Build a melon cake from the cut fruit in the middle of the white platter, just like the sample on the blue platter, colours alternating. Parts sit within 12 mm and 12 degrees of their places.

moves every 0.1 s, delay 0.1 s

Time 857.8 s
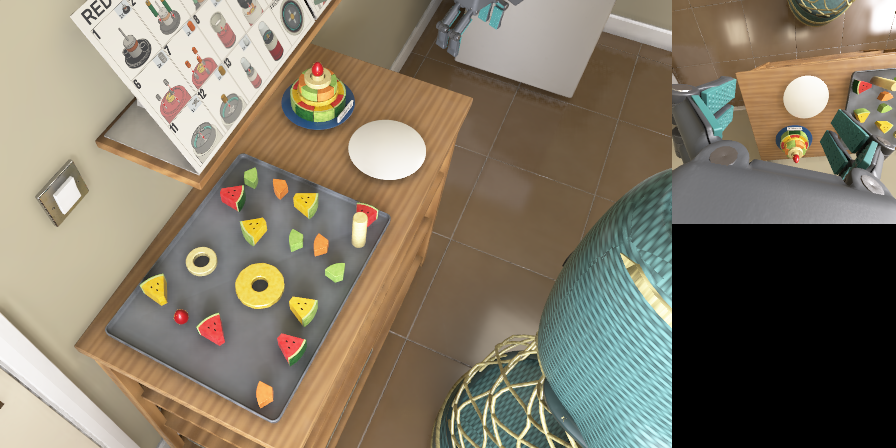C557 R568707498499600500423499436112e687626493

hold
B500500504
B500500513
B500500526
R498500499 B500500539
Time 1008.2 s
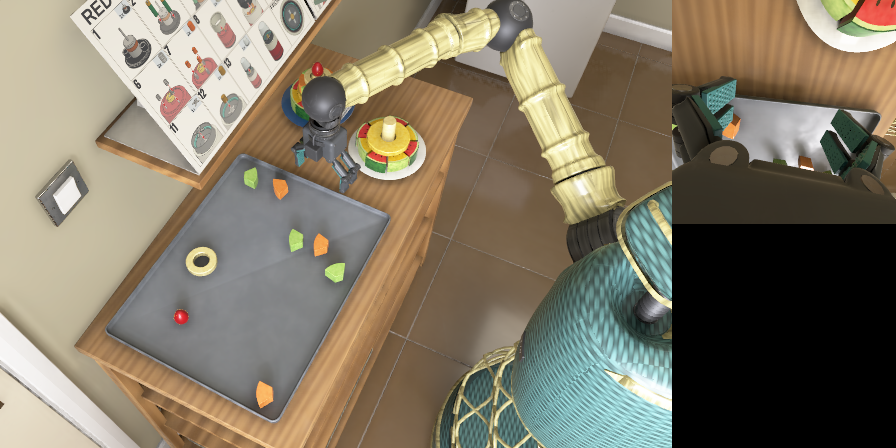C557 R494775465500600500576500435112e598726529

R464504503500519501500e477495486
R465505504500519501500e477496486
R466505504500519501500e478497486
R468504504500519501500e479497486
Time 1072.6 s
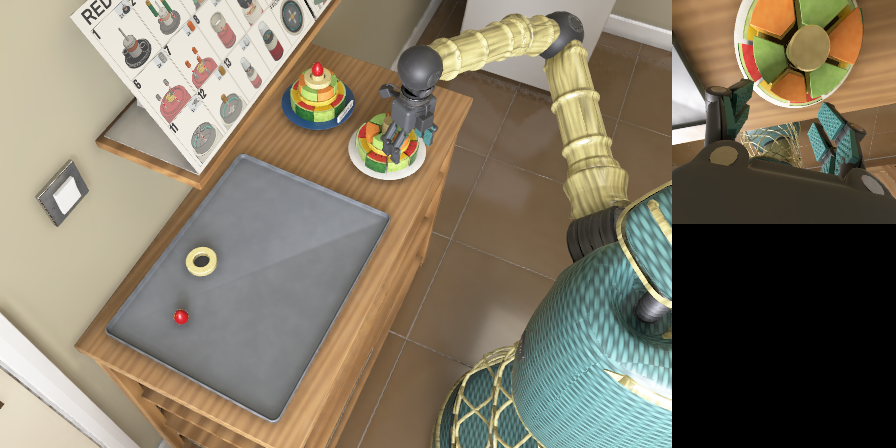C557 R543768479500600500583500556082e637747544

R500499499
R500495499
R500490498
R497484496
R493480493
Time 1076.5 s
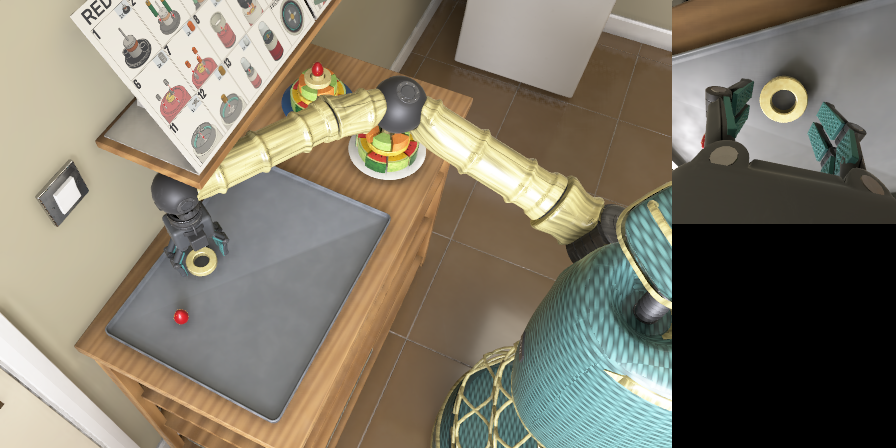C557 R430780415500600500585500553082e535731474

R498507501
R499508500
R500509500
R500509500
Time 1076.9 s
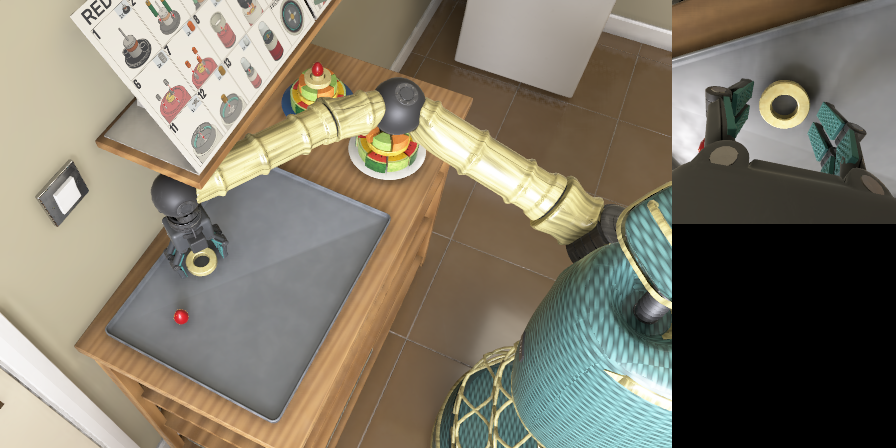C557 R429783415500600500585500552082e535732474

R500508500
R500505500
R500502500
hold
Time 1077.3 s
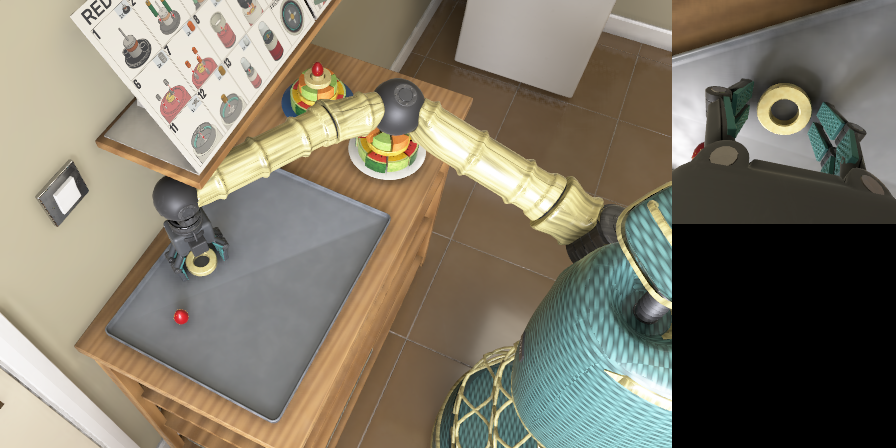C557 R429786416500600500585500552082e534733475

R500500499
hold
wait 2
R500500500500500500477
Re500504502
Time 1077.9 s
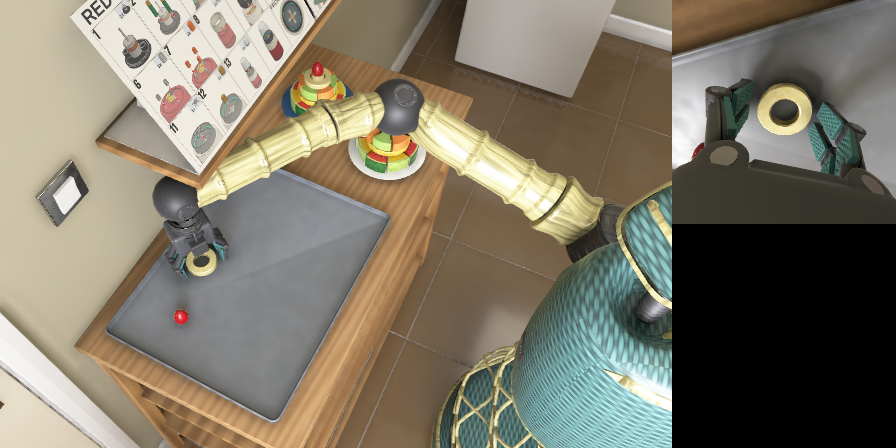C557 R429786415500600500585500552082e534733475

hold
hold
hold
hold
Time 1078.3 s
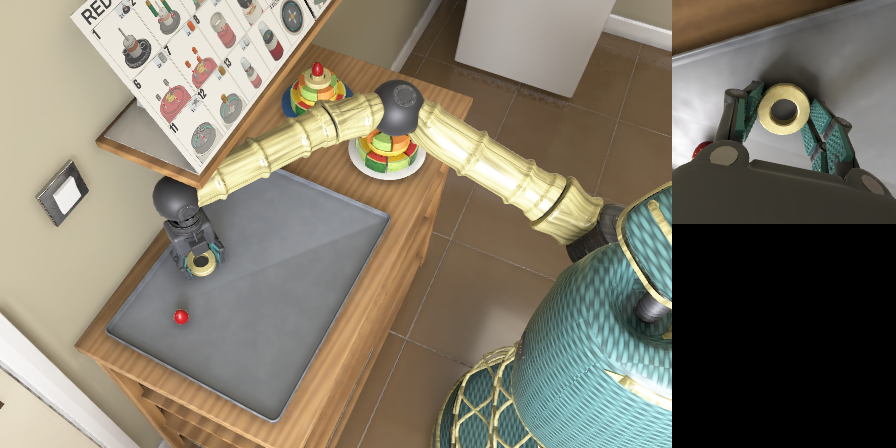C557 R429786416500600500585500552061e534734475

R501498500
R501494500
R505489502
R513487504
R524490508499501500500
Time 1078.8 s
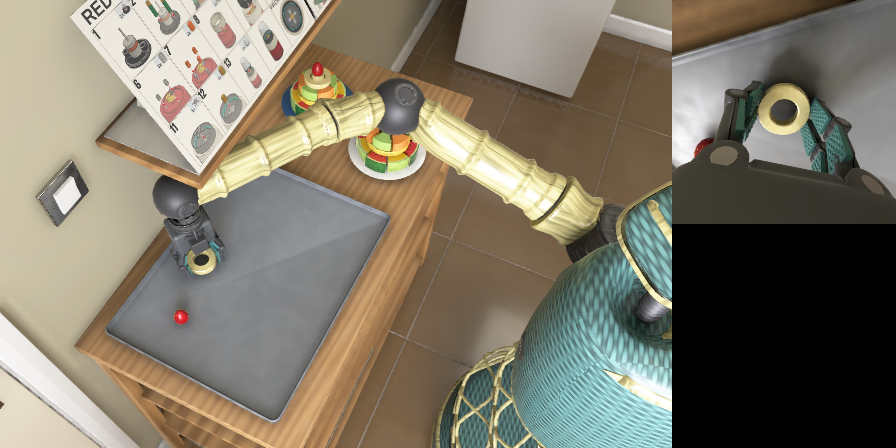C557 R430784416500600500585500552061e535733476

R535495512e521495533
R543498515e526497539
R548499517500501499500e530496541
R551497520500502499500e533495541
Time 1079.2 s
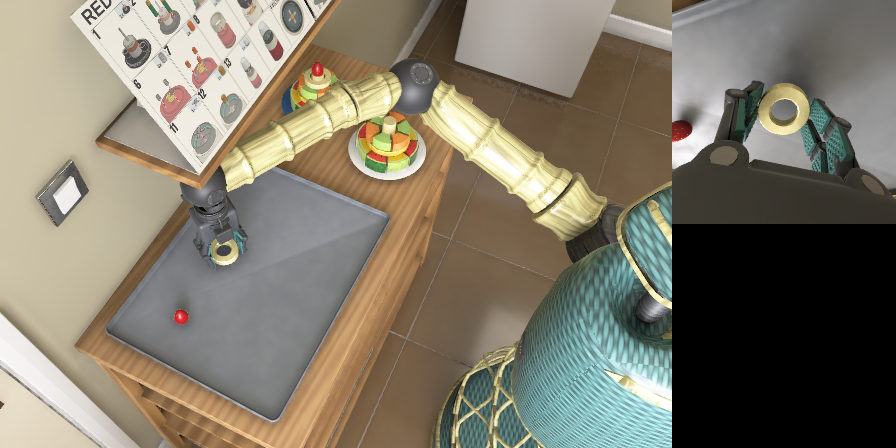C557 R444782420499600500586501551061e544730488

R551495523e536495540
R548494526500502499500e537497538
R545490529500503499500e537499536
R544488532
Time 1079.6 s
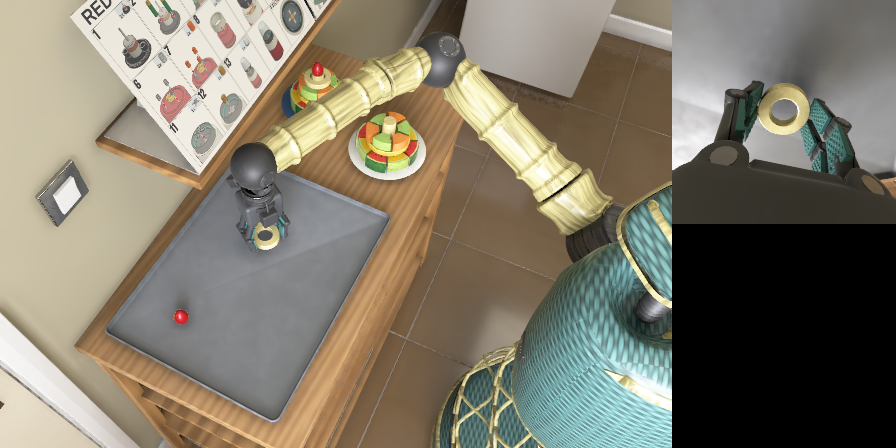C557 R466780429499600500587501549061e560728505

R542486533500502499500
R541485534500503499500e541500530
R540483535500504499500e541503529
R539483537500504499500e542504527
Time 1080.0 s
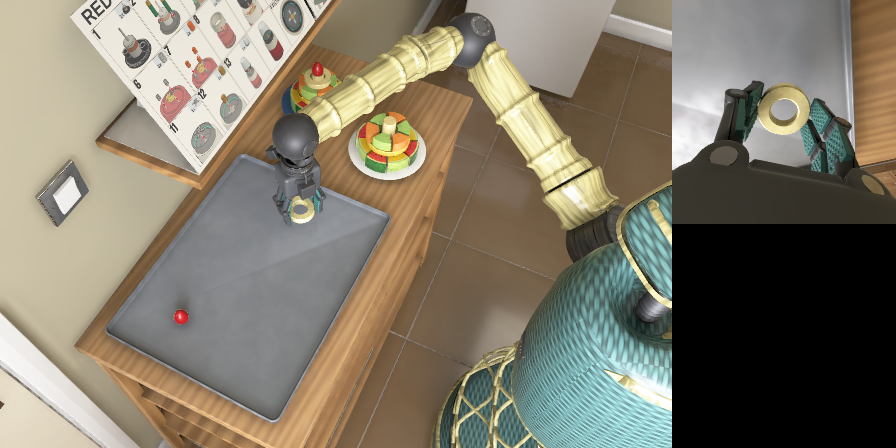C557 R484774443499600500589501546061e578727519

R537482537500503499500e542504524
R536482537500503499500e541506522
R536480538500503499500e541507521
R536480538500503499500e541508519
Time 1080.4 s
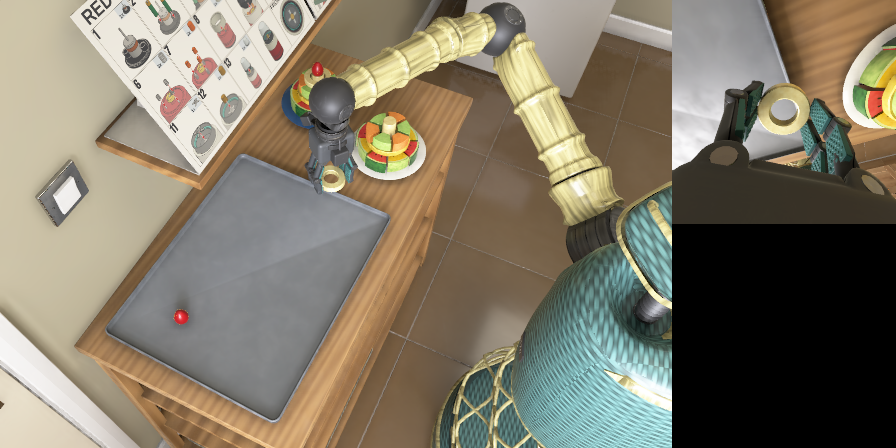C557 R501767459499600499591501541061e597729530

R535481538e540509517
R535482538500502498500e539510515
R535481538501502499500e538510513
R533484537501502499500e538509511
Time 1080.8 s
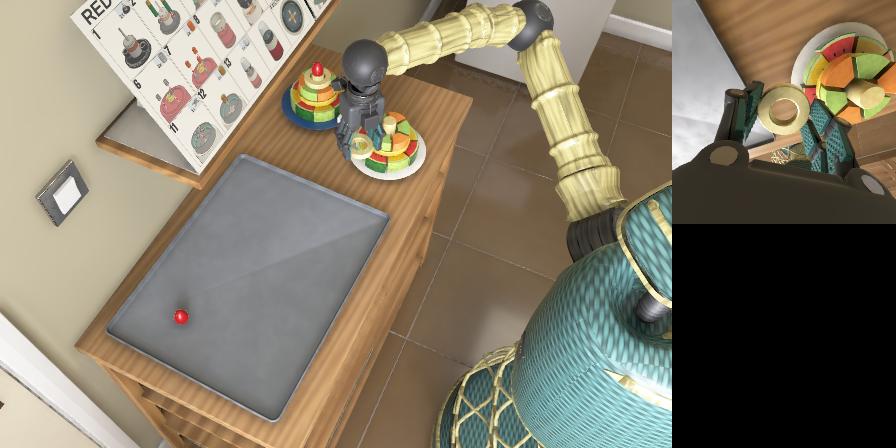C557 R517759475499600499593501538061e616734538

R531488533e537504508
R525495527500501499500
R520502521
R512507513
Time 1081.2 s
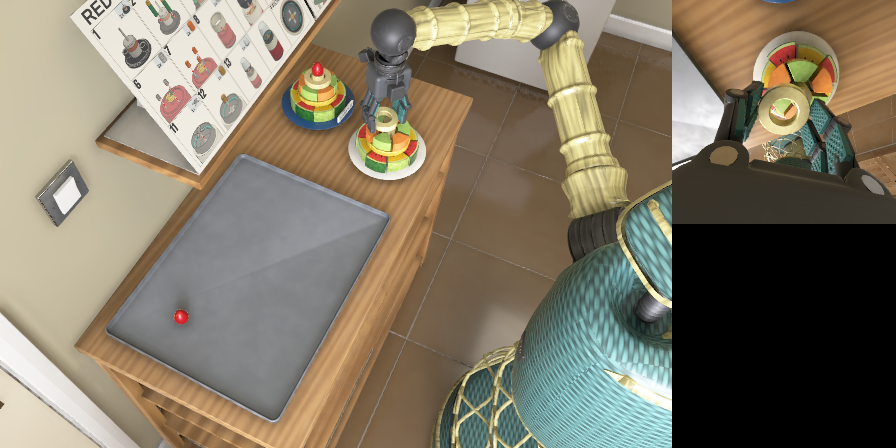C557 R530754489499600499593501536061e632737541

R505508506501501499500
R502505501
R500502500
hold
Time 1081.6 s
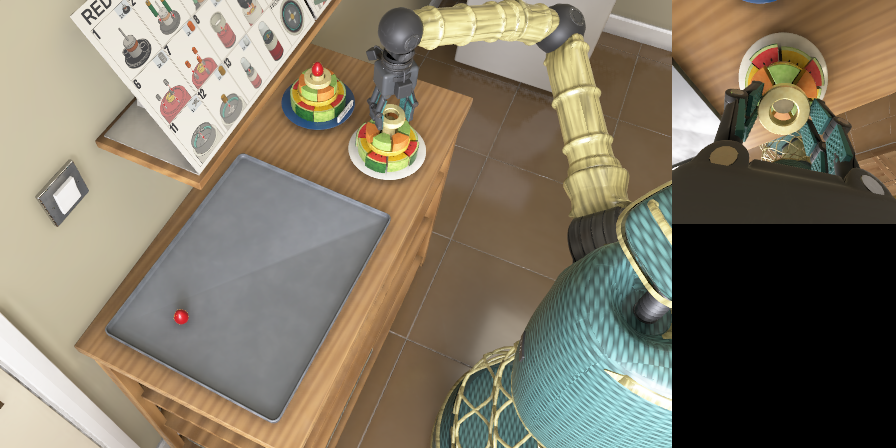C557 R534757493500600500594500535061e636741543

hold
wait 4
R500499499
hold
hold
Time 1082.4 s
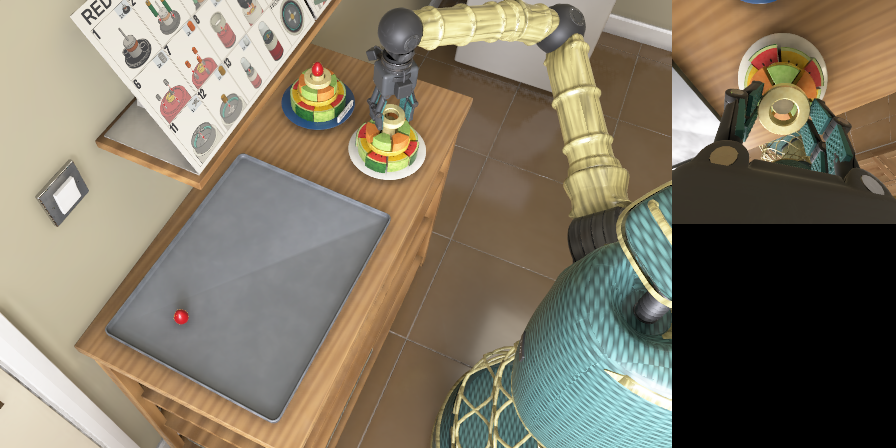C557 R534757493500600500594500535061e636741543

hold
R500501498
R499503498
R499505499
R500505499500500501500
R500505499
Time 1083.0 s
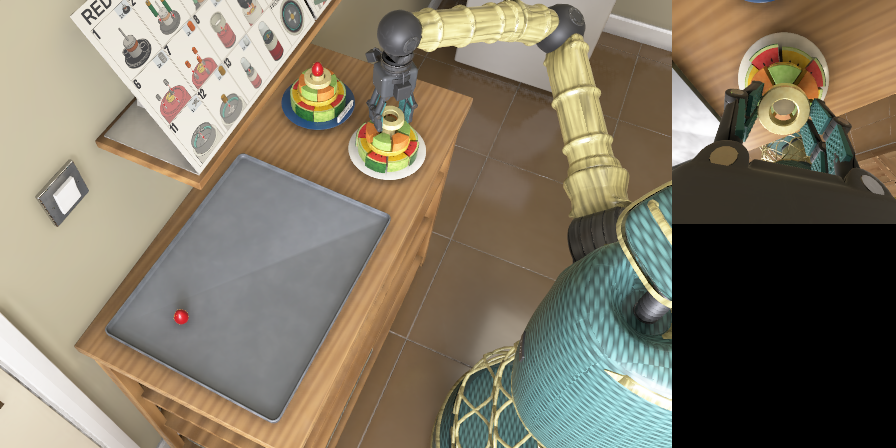C557 R534758493500600500594500535061e636741543

R500505499
R500505499
R500505500
R500505500
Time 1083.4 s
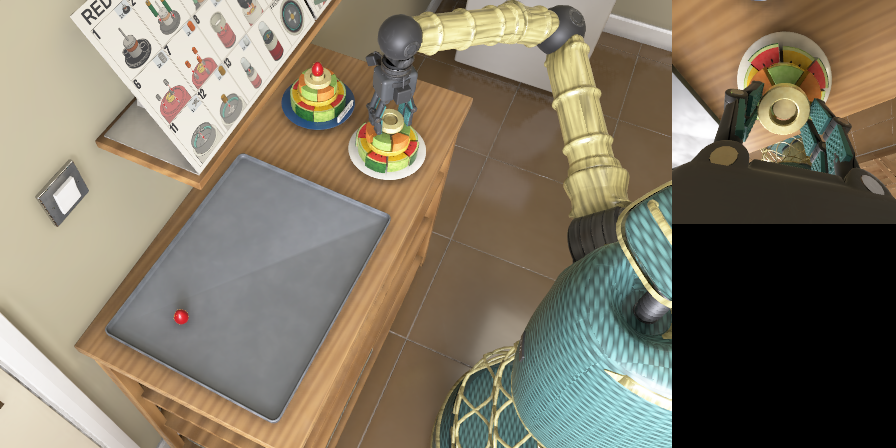C557 R534761492500600500594500535061e636742543

R500505499
R500505499
R500505499
R500505499
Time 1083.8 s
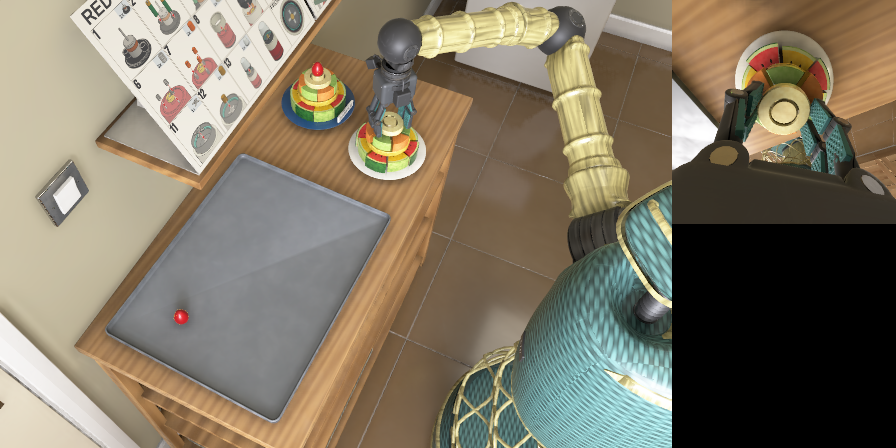C557 R534763493500600500594500535061e637743543

R500505499
R500505499
R500499499
hold
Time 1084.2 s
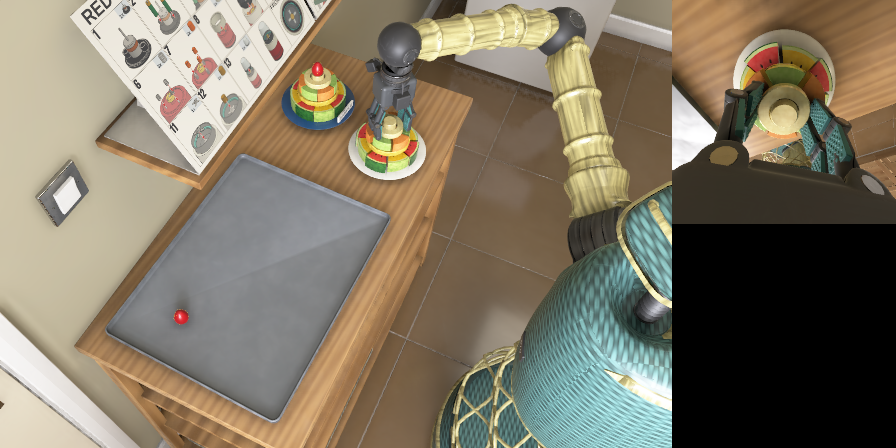C557 R534765493499600500594501535061e637744544

hold
hold
hold
hold
R500500500500500500517
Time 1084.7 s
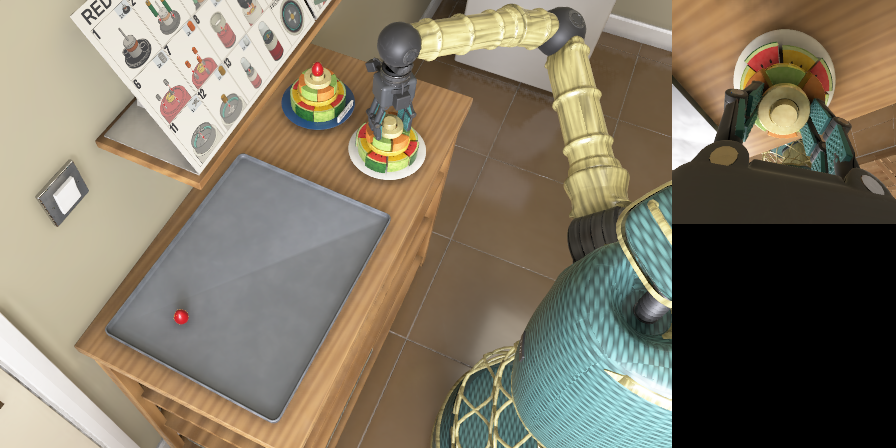C557 R534765493500600500594500535061e637744544

hold
hold
R500499499
hold
R500496499
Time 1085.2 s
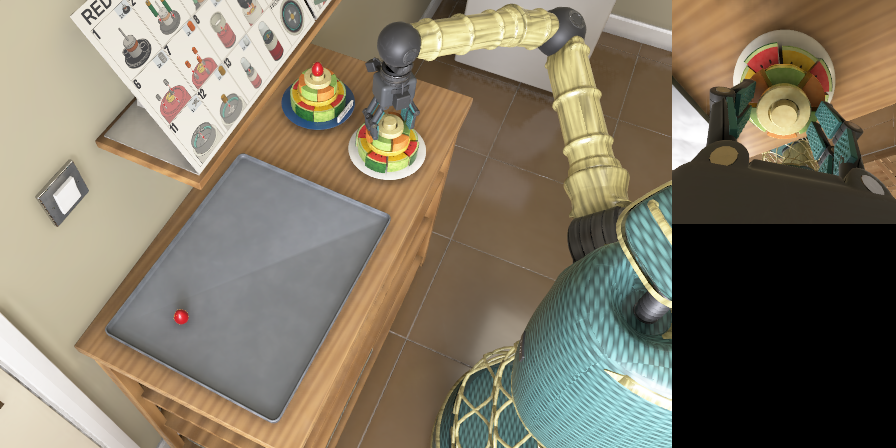C557 R534765493500600500594500535078e637744544

R500493499
R499486497
R497479495
R492479488
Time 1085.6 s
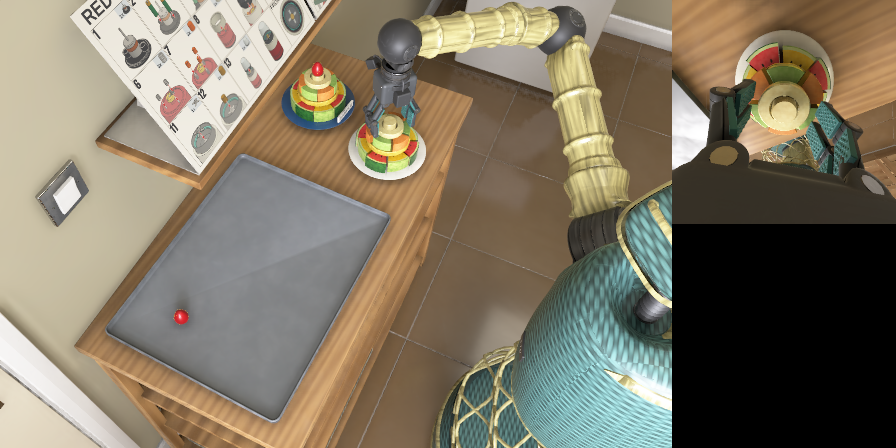C557 R533762492500600500594501535078e637742543

R488483480500500499500
R481491471
R476498463e467480488
R473505458e463482486
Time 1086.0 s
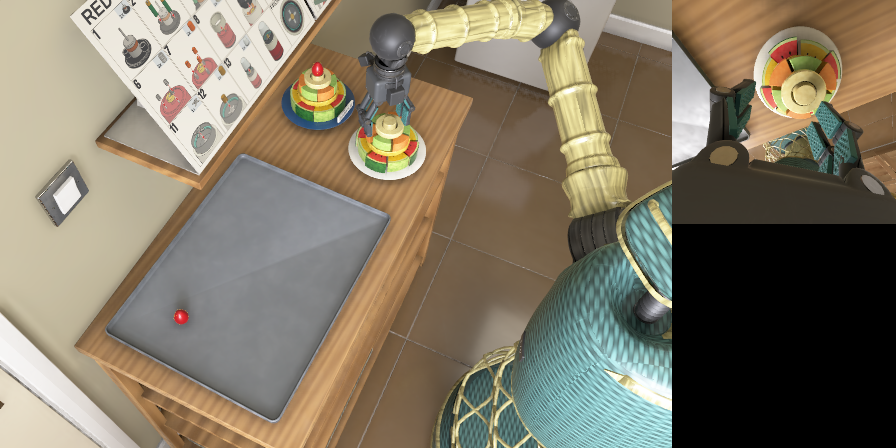C557 R528755484500600500594500535078e628734540

R471509456e462481484
R471510455e462482483
R471509455500500501500e461484481
R471510455e460485479
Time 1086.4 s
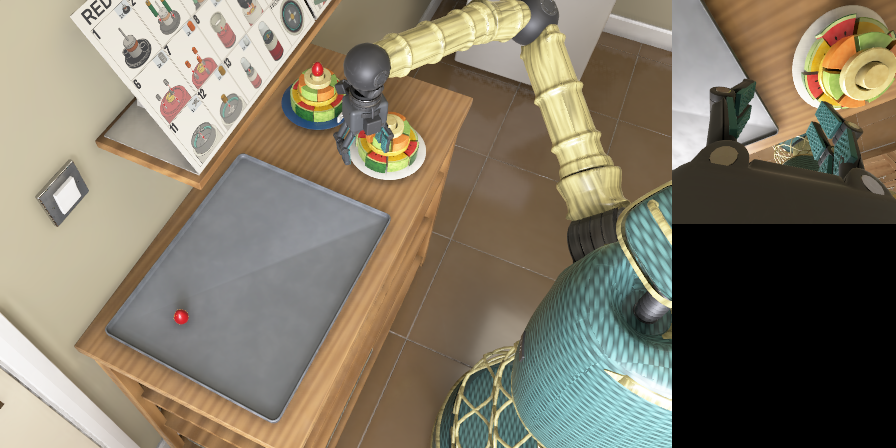C557 R515758466501600500594499535078e612725534

R471510456e461486478
R471510455e460488476
R471510455500499501500e460490474
R470510456e461490472
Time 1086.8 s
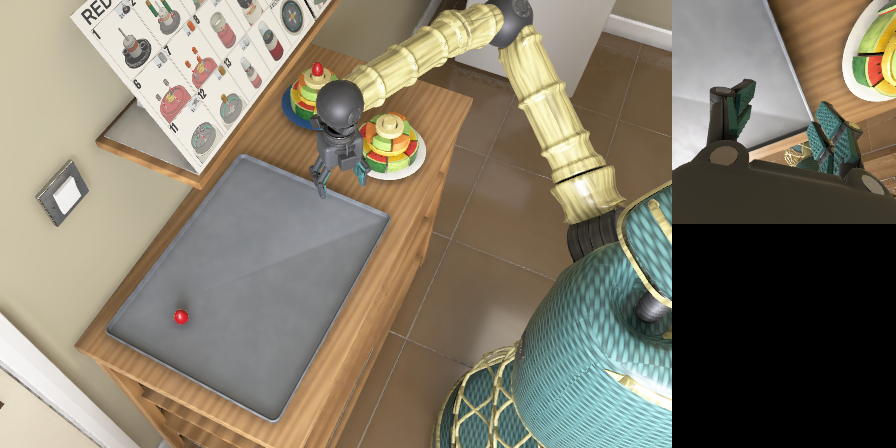C557 R502763447501600500594499535078e593719524

R470510456e461492471
R470509456e461494469
R469509457e463495468
R468509457e463497466
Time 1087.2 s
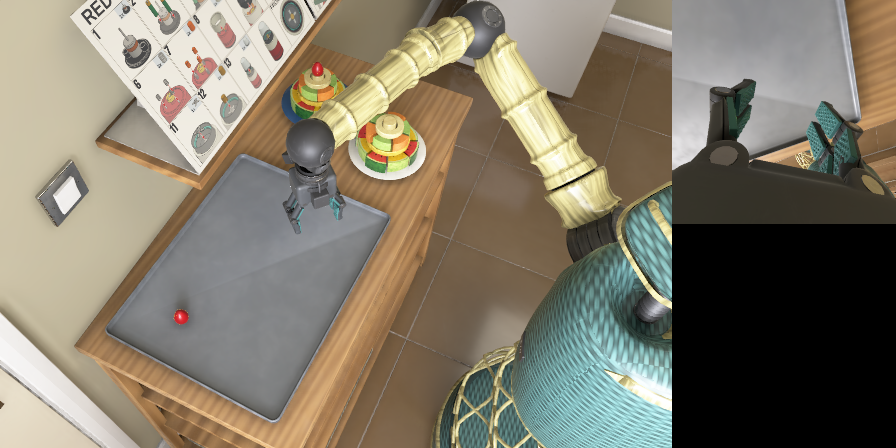C557 R489767428501600501593499535078e576715511

R468510458e464499465
R467509459499499501500e465500464
R465508459e466501462
R463508461e467503460
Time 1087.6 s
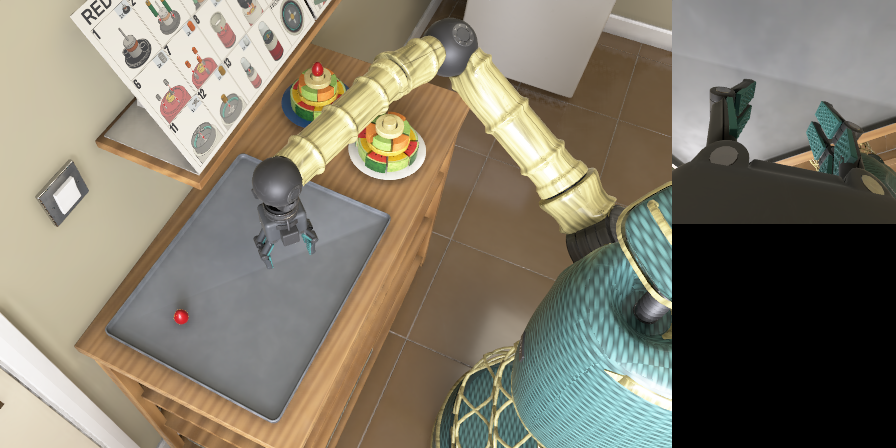C557 R474771410501600500593499536078e559714496

R461508462500500501500e468505459
R459508465e469507458
R457506468e471508457
R454505475e473511458
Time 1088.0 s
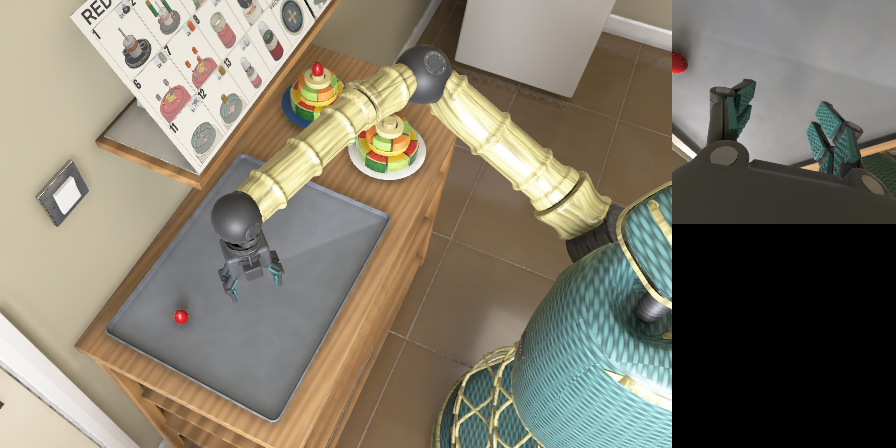C557 R457775394501600500593499536078e544716478

R450503481e475513458
R452502487e477514460
R456500491e481513462
R463499494e485511467
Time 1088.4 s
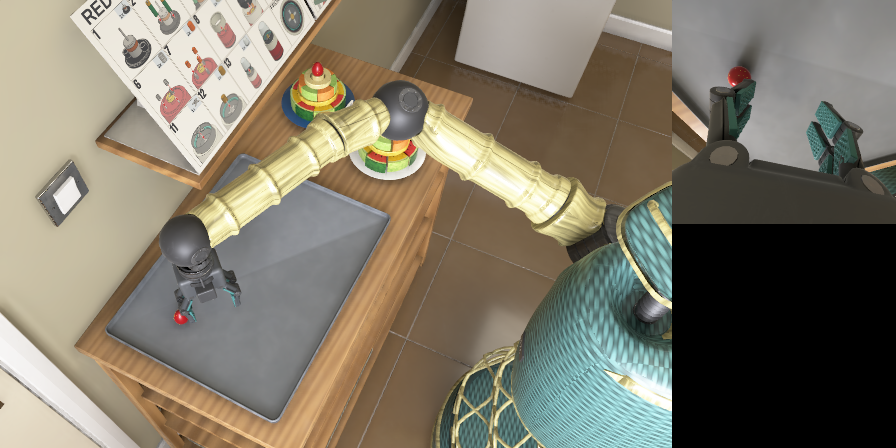C557 R437776385502600500593499536078e532722459

R470499496e488510472
R479500498
R487500499
R493499500
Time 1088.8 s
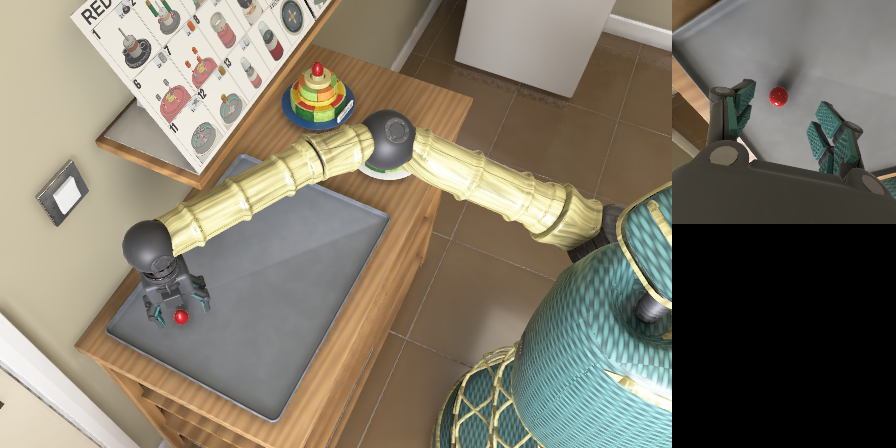C557 R424777383501600500593499536078e526727446

hold
hold
hold
R500499500500499500500
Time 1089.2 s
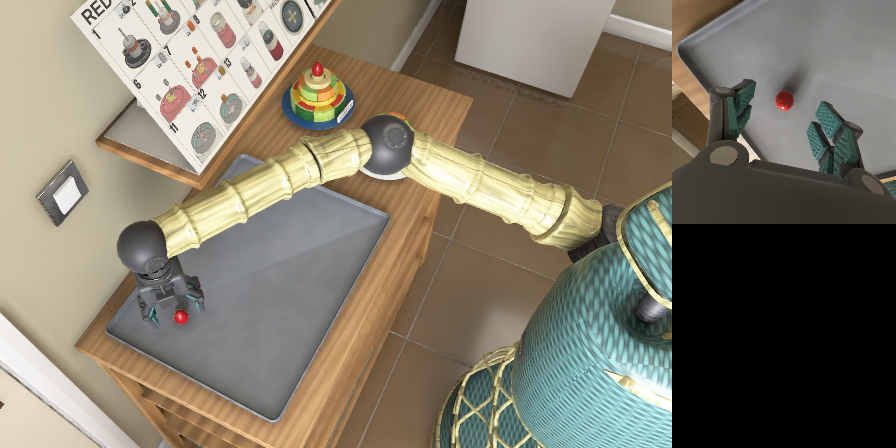C557 R422776383500600500593500536078e526727445

hold
hold
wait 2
R501503500500501500467
R502505500
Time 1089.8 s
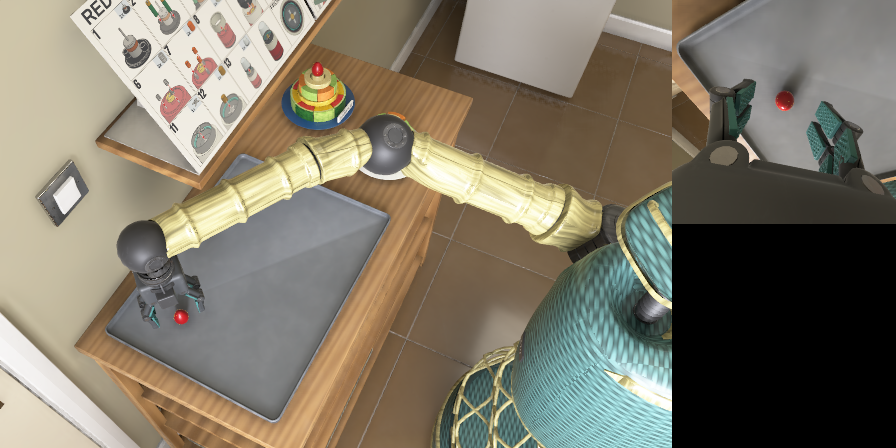C557 R422776383500600500593500537078e526727444

R501508500
R500511499
R500513499
R500512500
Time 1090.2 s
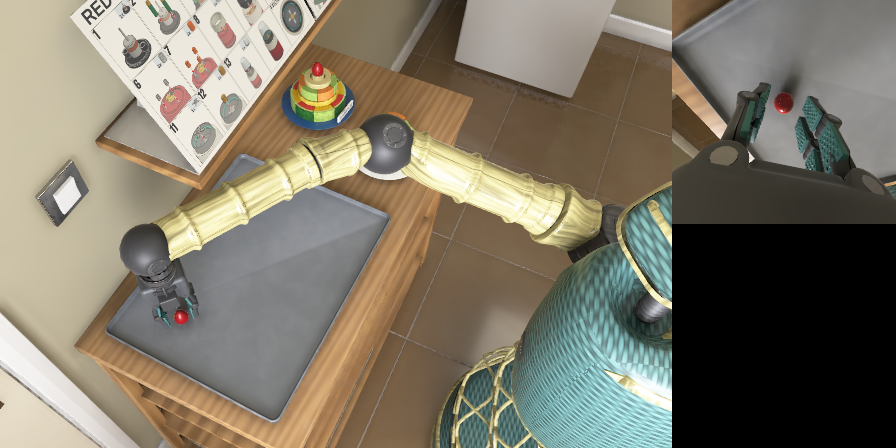C557 R422780383500600500593500536045e525728445

R500509500
R500506500
R501503500
R501501500
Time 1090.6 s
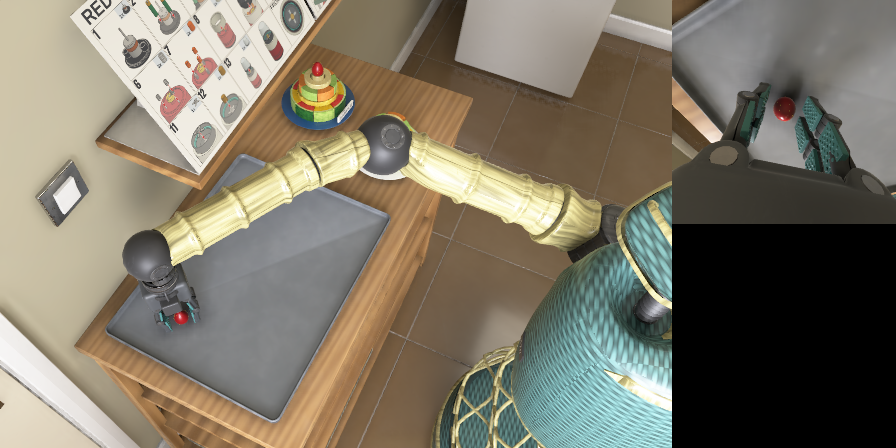C557 R422784383501600500593500536045e525729446

hold
hold
R500500499500500501479
hold
R500499500
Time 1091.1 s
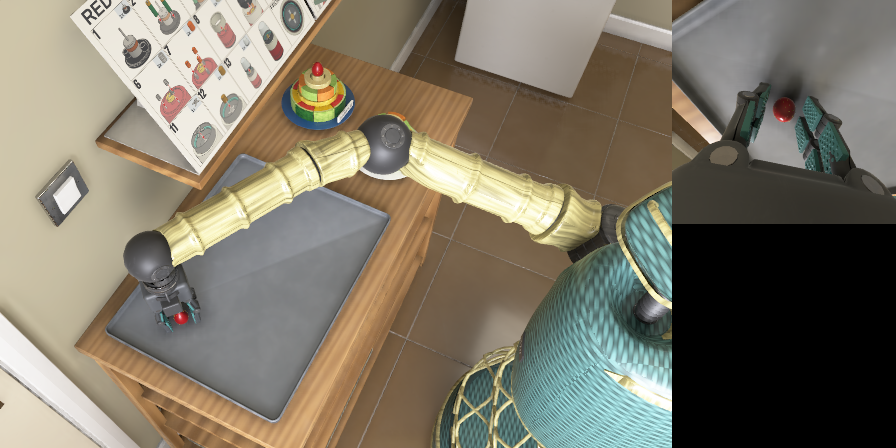C557 R422784383500600500593500536044e525729447

hold
R500497500
R500493500
R505490502e502497505
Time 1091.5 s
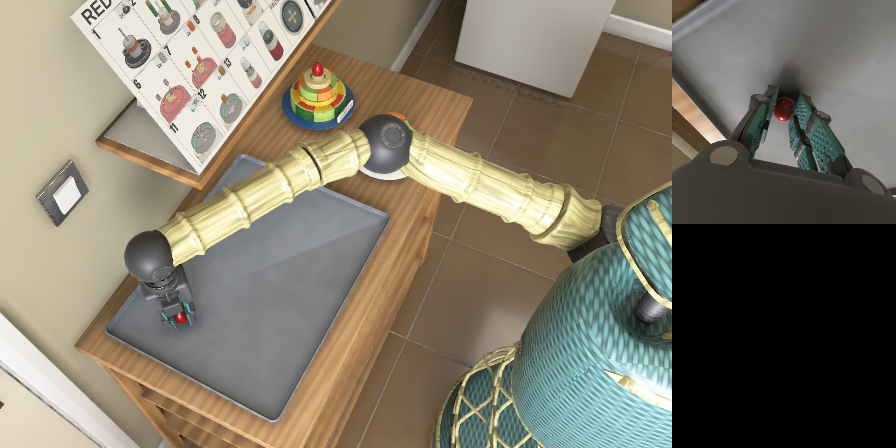C557 R422784383500600500593500536026e525729447

R512489506e506493514
R522491513e510489526
R532494517e516487538
R539497521500500500500e521487545
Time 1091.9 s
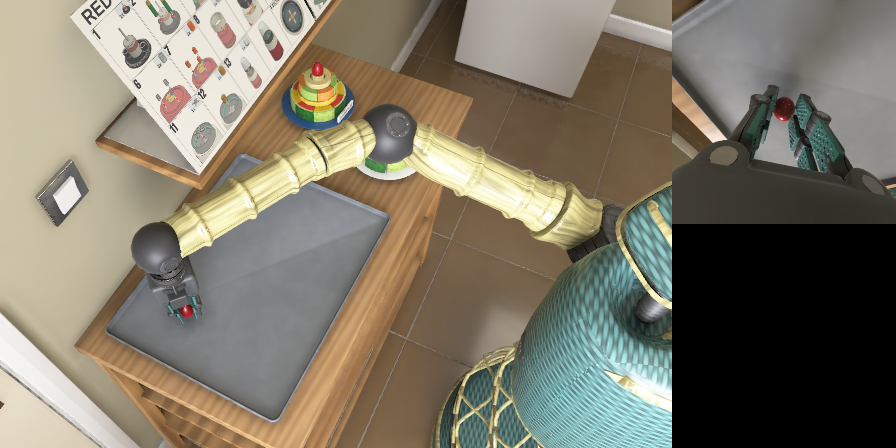C557 R427780386499600500593500536025e528726453

R545499525e524488548
R546498528e527489549
R545496532e529491548
R542494535e530492545
